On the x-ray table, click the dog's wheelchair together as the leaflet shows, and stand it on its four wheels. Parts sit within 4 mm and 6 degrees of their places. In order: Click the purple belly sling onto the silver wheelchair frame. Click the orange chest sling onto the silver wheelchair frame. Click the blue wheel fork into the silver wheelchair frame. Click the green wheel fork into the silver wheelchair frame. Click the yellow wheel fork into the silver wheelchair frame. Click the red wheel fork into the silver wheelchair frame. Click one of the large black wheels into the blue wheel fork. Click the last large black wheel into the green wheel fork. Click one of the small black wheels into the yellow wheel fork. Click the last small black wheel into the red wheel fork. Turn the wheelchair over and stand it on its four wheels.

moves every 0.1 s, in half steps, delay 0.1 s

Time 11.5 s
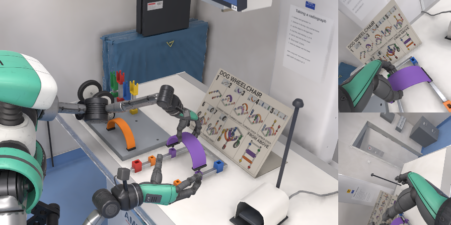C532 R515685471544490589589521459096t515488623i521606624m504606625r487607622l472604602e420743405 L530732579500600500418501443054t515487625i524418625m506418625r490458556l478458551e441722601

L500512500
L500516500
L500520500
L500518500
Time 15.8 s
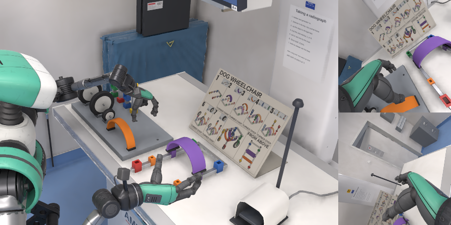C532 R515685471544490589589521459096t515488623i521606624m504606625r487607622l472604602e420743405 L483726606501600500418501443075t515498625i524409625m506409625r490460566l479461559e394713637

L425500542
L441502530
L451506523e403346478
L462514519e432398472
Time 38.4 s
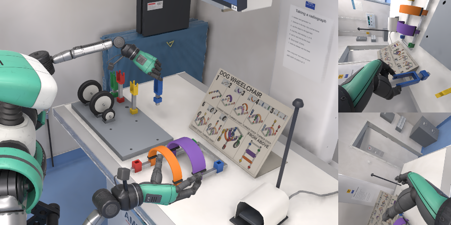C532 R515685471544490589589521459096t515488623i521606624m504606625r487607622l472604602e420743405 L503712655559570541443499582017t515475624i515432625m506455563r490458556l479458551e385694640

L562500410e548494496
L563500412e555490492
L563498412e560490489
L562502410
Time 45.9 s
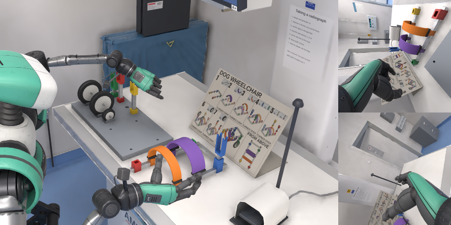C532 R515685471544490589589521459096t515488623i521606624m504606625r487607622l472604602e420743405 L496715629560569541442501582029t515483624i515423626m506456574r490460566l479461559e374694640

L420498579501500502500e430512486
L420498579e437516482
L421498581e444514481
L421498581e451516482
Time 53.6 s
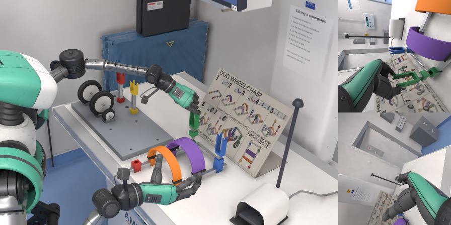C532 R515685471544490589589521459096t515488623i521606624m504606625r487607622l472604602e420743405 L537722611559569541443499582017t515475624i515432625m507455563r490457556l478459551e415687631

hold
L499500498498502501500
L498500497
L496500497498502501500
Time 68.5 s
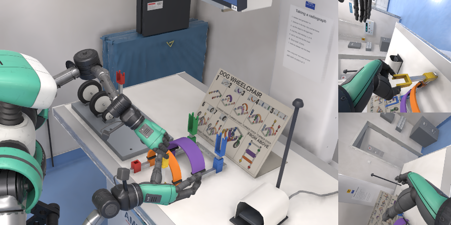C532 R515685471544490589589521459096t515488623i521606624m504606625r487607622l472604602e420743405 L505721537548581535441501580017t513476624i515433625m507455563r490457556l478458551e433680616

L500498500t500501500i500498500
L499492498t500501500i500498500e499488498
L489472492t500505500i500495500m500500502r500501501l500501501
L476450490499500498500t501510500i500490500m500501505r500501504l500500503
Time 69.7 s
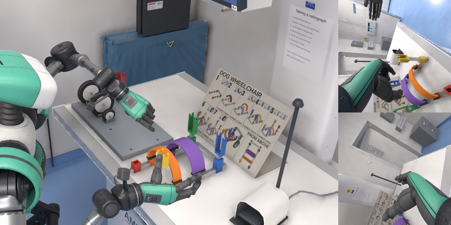C532 R515685471544490589589521459096t515488623i521606624m504606625r487607622l472604602e420743405 L489709565548581534441501581031t515485624i515422625m506457574r490459566l478460559e403682635

L466500604
L466500604499500503500
L465500602l501501501
L466500604
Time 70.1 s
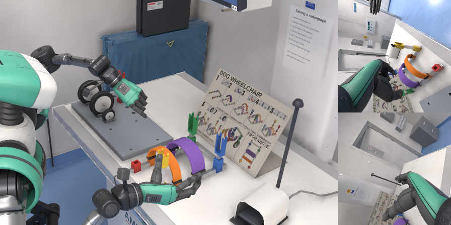C532 R515685471544490589589521459096t515488623i521606624m504606625r487607622l472604602e420743405 L481709587547582533441502581031t515485624i515422625m506457574r490459566l478461559e382690640

L466500604499500503500
L466500604
L465500602501502502500e438526491
L466500604e446526489
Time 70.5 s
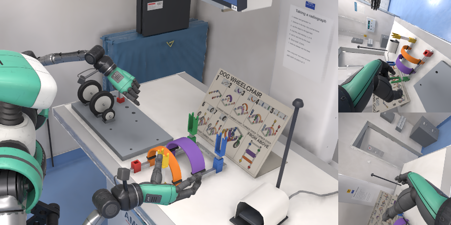C532 R515685471544490589589521459096t515488623i521606624m504606625r487607622l472604602e420743405 L474709608547582532442501581031t515485624i515422625m506457574r490460566l479461560e365696638

L468500603499500503500e456522490
L468498603e465516487
L465500602e473516488
L465500602501500502500e482514492
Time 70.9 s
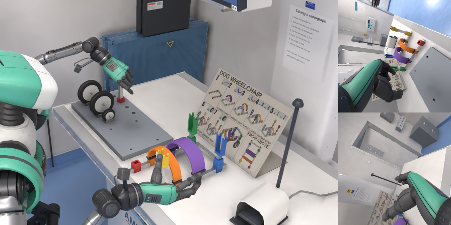C532 R515685471544490589589521459096t515488623i521606624m504606625r487607622l472604602e420743405 L467709630546583531442501581031t515485624i515422625m506457574r490460566l479461560e357701635

L465500602
L465502602500500504500
L466500604
L468500603
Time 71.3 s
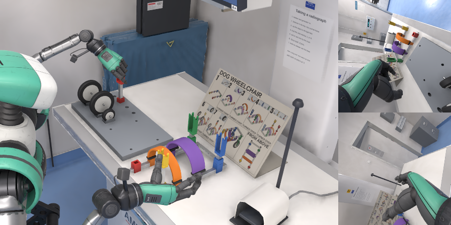C532 R515685471544490589589521459096t515488623i521606624m504606625r487607622l472604602e420743405 L459709651545584531442501582031t515485624i515422625m506457574r490460566l479461560e355702635

L467500601501500502500
L467498601
L468500603501500502500e525492509
L470504599e533490509
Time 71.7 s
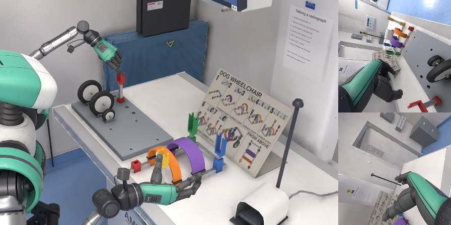C532 R515685471544490589589521459096t515488623i521606624m504606625r487607622l472604602e420743405 L452709673544584530443500582031t515485624i515422625m506457574r490460566l479461560e358700636

L482520590e536488512
L496534575501500502500
L509540550
L515534526
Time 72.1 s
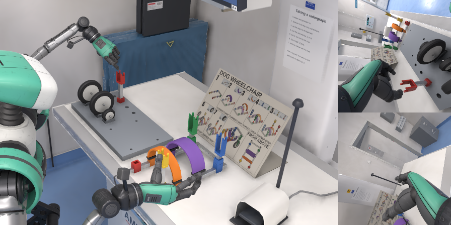C532 R515685471544490589589521459096t515488623i521606624m504606625r487607622l472604602e420743405 L450715689544585530443501582031t515485624i515422625m506457574r490460566l479461560e365697638

L510520510
hold
L501498497
hold
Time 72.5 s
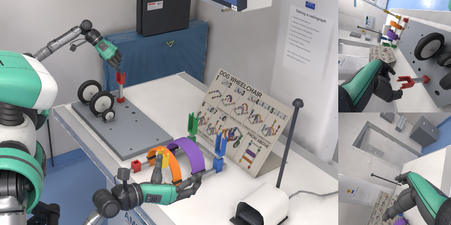C532 R515685471544490589589521459096t515488623i521606624m504606625r487607622l472604602e420743405 L451718690543585530443500582031t515485624i515422625m506457574r490460566l479461560e366697638

L501498497500498500500
L500494496500492500500
L501490493500486500500
L500486488500482500500
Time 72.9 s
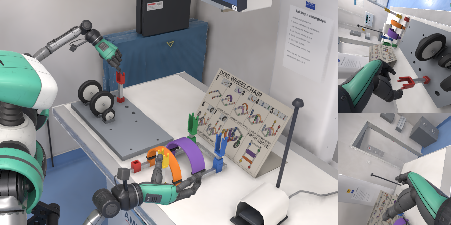C532 R515685471544490589589521459096t515488623i521606624m504606625r487607622l472604602e420743405 L451717689542585533438500579031t515485624i515422625m506457574r490460566l479461560e364698638

L502488487500480500500
L505502497500484500500
L509514504500492500500
L507514505
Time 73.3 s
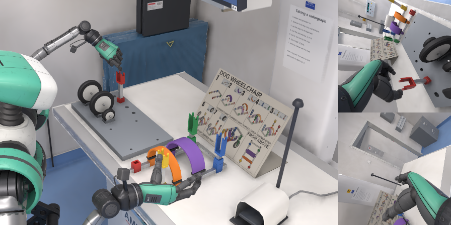C532 R515685471544490589589521459096t515488623i521606624m504606625r487607622l472604602e420743405 L452717688538585537430500572031t515485624i515422625m506457574r490460566l479461560e362699637

hold
hold
hold
L505516509
L511532516500498500500
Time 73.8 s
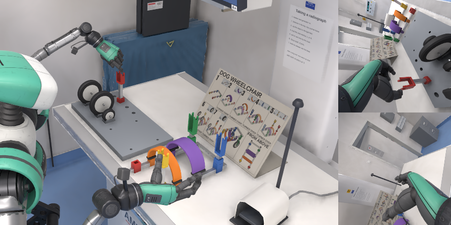C532 R515685471544490589589521459096t515488623i521606624m504606625r487607622l472604602e420743405 L453718689538585537430500572031t515485624i515422625m506457574r490460566l479461560e362699637

L516538516
L514532513
L508518507
L502506503
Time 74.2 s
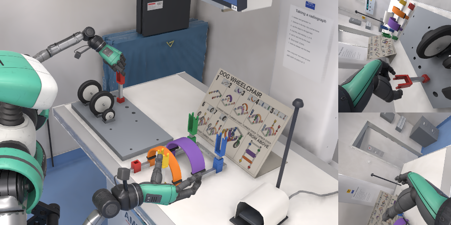C532 R515685471544490589589521459096t515488623i521606624m504606625r487607622l472604602e420743405 L455725692537585537430500571031t515485624i515422625m506457574r490460566l479461560e364698638

hold
hold
Lt500497500i500503500
Lt500495500i500505500
hold
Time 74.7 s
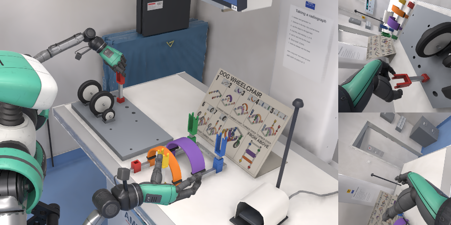C532 R515685471544490589589521459096t515488623i521606624m504606625r487607622l472604602e420743405 L456726692537585537430500571028t515483624i515424625m506457574r490460566l479461560e364698638

Lt500496500i500504500
Lt500496500i500504500
Li500504500
Lt500496500i500504500
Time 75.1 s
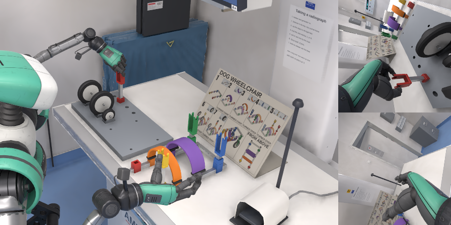C532 R515685471544490589589521459096t515488623i521606624m504606625r487607622l472604602e420743405 L456726692537585537430500571021t515478624i515429625m506457574r490460566l479461560e364698638

Li500504500
Lt500499500i499500500
Lt500496499i500505499m500500499l500500499
Lt500491498i501510498m500500497r500500497l500500497
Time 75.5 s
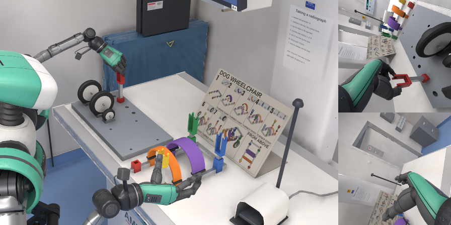C532 R515685471544490589589521459096t515488623i521606624m504606625r487607622l472604602e420743405 L456726692537585537430500571019t515477624i515430625m506457574r490460566l479461560e364698638

Lt501491498i502511497l501500497
L500496500t501490498i502511497m500500497r500500497
L500480500t501492499i501508499m500500497r500500497l501499497
L501460497t500492499m500500497
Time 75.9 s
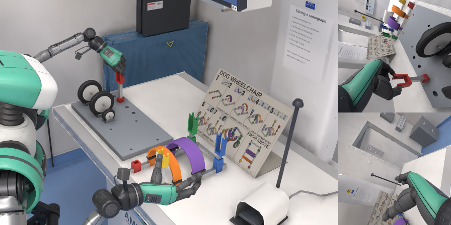C532 R515685471544490589589521459096t515488623i521606624m504606625r487607622l472604602e420743405 L456724692537585537430500571017t515476624i516432625m506457570r490460562l479461556e365698638

L502440487m500500497r500500497l500500498
L503430473t500491498m500500497r500499497l500500498
L511444441500502500500t501489497i501511497m500500497l500500498
L517468411500504500500t501487497i501513496m500500497r500499497l500499498
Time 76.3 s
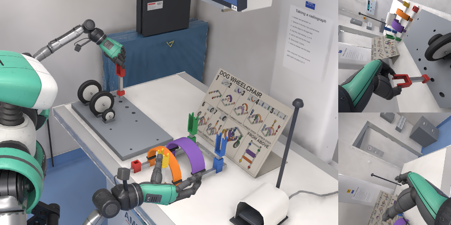C532 R515685471544490589589521459096t515488623i521606624m504606625r487607622l472604602e420743405 L457712686538585537430500572017t515476624i515431626m506456566r490459559l479460553e365697638

Re498500501 L518488394500506500500t501486497i502515496e470518491
L519496391500506500500t501484496i502515496m500499498r500499498l500499499e475520491
L521500390t502482495i503517495l500499499
L520502388498504501500m500499499r499499499
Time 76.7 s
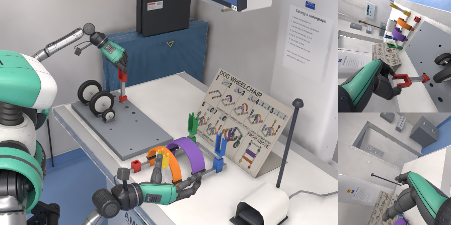C532 R515685471544490589589521459096t515488623i521606624m504606625r487607622l472604602e420743405 L461710663539585537432499574016t515475624i515432625m506456563r490458556l478459551e359700636

L520500388498506501500r499499499l500499500
L521500390498506501500t501483496
L521500390497506499500
L519500391e507498501
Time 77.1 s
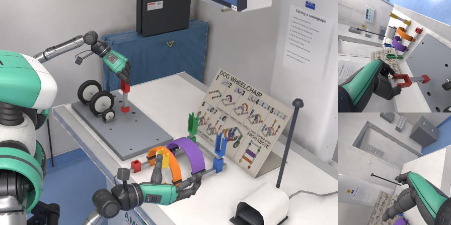C532 R515685471544490589589521459096t515488623i521606624m504606625r487607622l472604602e420743405 L466711640540585535435499576016t515475624i516432625m506455563r490457556l478458551e357700636

L519498391500506500500e515496503
L521498390500506500500e524492507
L520500388499506498500e531488510
L520502388
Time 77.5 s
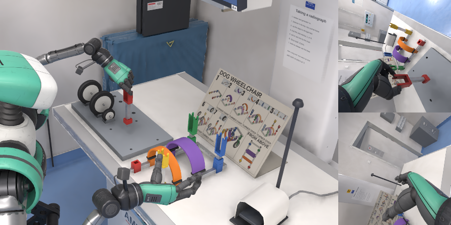C532 R515685471544490589589521459096t515488623i521606624m504606625r487607622l472604602e420743405 L471711617541585534438499578016t515475624i516432625m506455563r490457556l478458551e362698637

L519500391498504501500
L521498390498506501500
L521500390500506500500
L519500391499506498500
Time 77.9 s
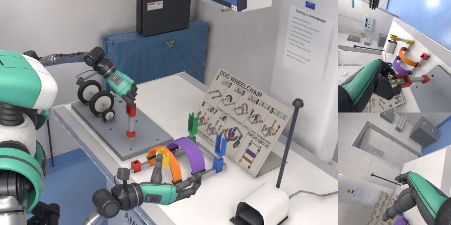C532 R515685471544490589589521459096t515488623i521606624m504606625r487607622l472604602e420743405 L475711593542585532440499580016t515475624i516432625m506455563r490457556l478458551e374693640

L520504397
L519510407500504500500e574470493
L518514430e557472491
L515514457e539486496
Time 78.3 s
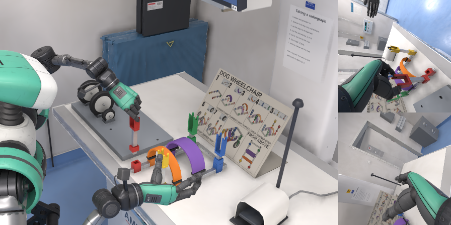C532 R515685471544490589589521459096t515488623i521606624m504606625r487607622l472604602e420743405 L479712576543585531443499582016t515475624i516432625m506455563r490457556l478458551e387689640

L508512482e519498496
hold
L500500500
Lt502483495
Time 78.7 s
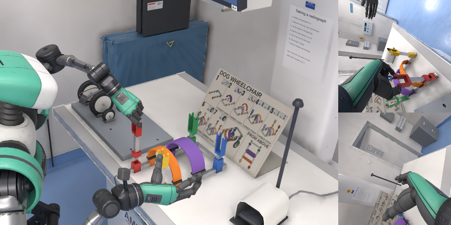C532 R515685471544490589589521459096t515488623i521606624m504606625r487607622l472604602e420743405 L481714572543585531443499582016t515475624i516432625m506455563r490457556l478458551e392687639

hold
L500498500497500499500
L498500501496500500500
L497500499496498500500
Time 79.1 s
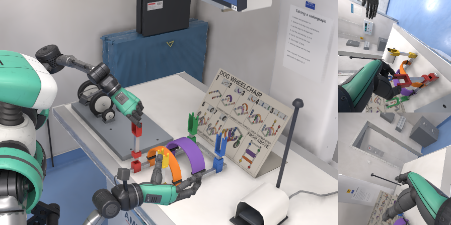C532 R515685471544490589589521459096t515488623i521606624m504606625r487607622l472604602e420743405 L481714572543585529443501582016t515475624i516432625m506455563r490457556l478458551e392687639

L497502499496498500500
L499508498
L500516500
L500518500
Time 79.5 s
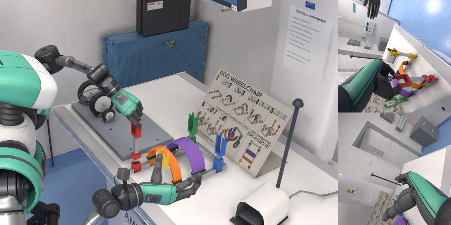C532 R515685471544490589589521459096t515488623i521606624m504606625r487607622l472604602e420743405 L481716571543586528442502581016t515475624i516432625m506455563r490457556l478458551e391688639

L498516501
L498510501
hold
hold
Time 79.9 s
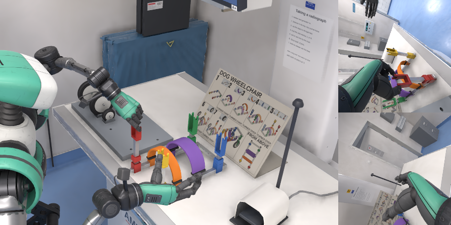C532 R515685471544490589589521459096t515488623i521606624m504606625r487607622l472604602e420743405 L481719572543586528442502581016t515475624i516432625m506455563r490457556l478458551e390689639

hold
L500506500t503473491i503526490r500500501
L500512500t504464486i505535485
L500518500500498500500t505464485i506535484
L500522500500496500500t505463484i507535484r500500499
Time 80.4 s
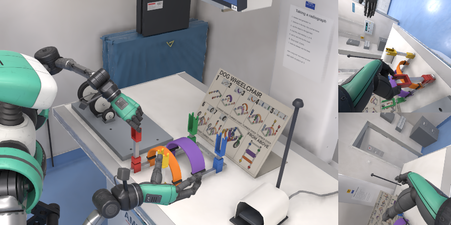C532 R515685471544490589589521459096t515488623i521606624m504606625r487607622l472604602e420743405 L481721572543586528442502581015t515474624i516434625m506455563r490457557l478458551e390689639

L498526501500494500500
L499534503
L500536504t506464485r500499500
L501532506
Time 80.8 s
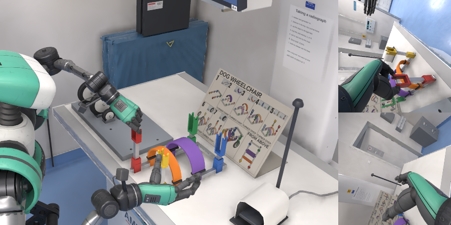C532 R514685471544490589589521459096t515488623i521606624m504606625r487607622l472604602e420743405 L480722571544585529440504580014t513473623i515433625m506455563r490457556l478458551e390690639

L500520504
L502508503
L502506503
hold
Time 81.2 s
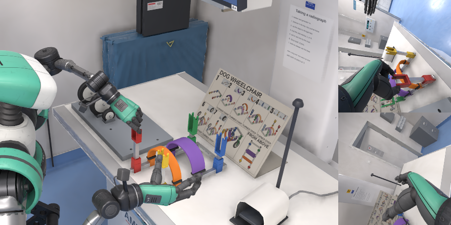C532 R515685471544490589589521459096t515488623i521606624m504606625r487607622l472604602e420743405 L481722571543586529440503580014t513473623i515433625m506455563r490457556l478458551e390690639

hold
hold
L501506502t504472490i505528489
L500504500t501490498i501510498
L500502500t500501500i500499500
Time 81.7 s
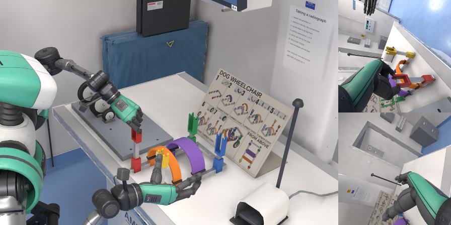C532 R515685471544490589589521459096t515488623i521606624m504606625r487607622l472604602e420743405 L481722571542586529440503580015t513474624i515433625m506455563r490457556l478458551e391690639

Lt500501500i500499500
L502500499t500501500i500499500
L502492499t500501500i500499500
L502470499t501506500i500495500m500500502r500501501l500501501
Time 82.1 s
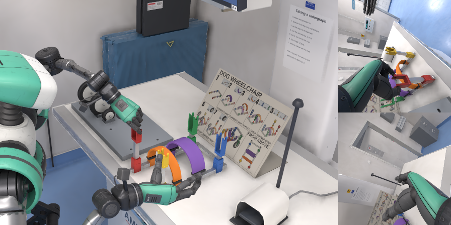C532 R515685471544490589589521459096t515488623i521606624m504606625r487607622l472604602e420743405 L481721571542586529439502580020t513477624i514430625m506455563r490457556l478458551e391689639

L498446505499500498500t502508500i501491500m500501506r500500503l500500503
L488438527m500502507r500501504l500501504
L475448553500500496500t501502500i500498500m500501507r500501503l501503504
L464472575502502495500m500500505r500503504l501502504
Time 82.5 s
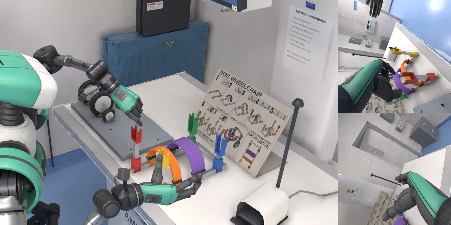C532 R515685471544490589589521459096t515488623i521606624m504606625r487607622l472604602e420743405 L479710577544585529440504580030t515484624i515422625m506457570r490458560l478460555e386689640

L456494589504502495500m500499504r500502504l501501504
L451506594505502497500r500502503
L450510592505500497500m500500501r500500502e397542484
Re502502499 L448512588505500497500r500500502e403548474
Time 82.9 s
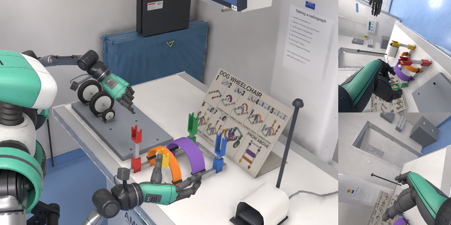C532 R515685471544490589589521459096t515488623i521606624m504606625r487607622l472604602e420743405 L469710596547583531441503580029t515483624i515423625m506456574r490460564l479461559e364697638

L445516586505500497500e406550467
L441518583504502495500e410548458
L437524581504502495500
L436528579505500497500
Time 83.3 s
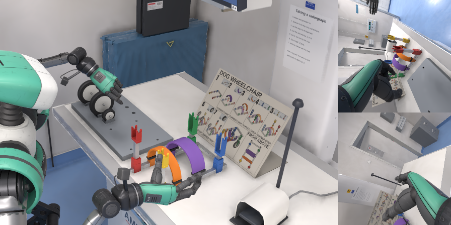C532 R515685471544490589589521459096t515488623i521606624m504606625r487607622l472604602e420743405 L456714613550580533442503581029t515483624i515423625m506456574r490460566l479461559e345707629

L436530579505500497500
L436530579505500497500e444542444
L436528579505502497500e456540449
L439526580505502497500e467532457
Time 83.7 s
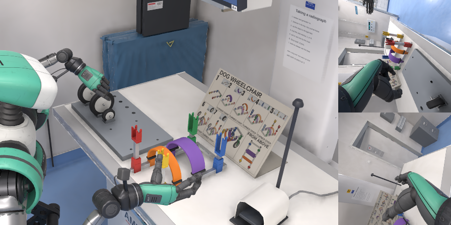C532 R515684471544490589589521459096t515488623i521606624m504606625r487607622l472604602e420743405 L443720630553577535442502582029t515483624i515423625m506456574r490460566l479461559e332716617

L440524581505500497500e475526464
L444520584505500497500e485520474
L448524584505500497500e493514483
L468532578505502497500e503512496
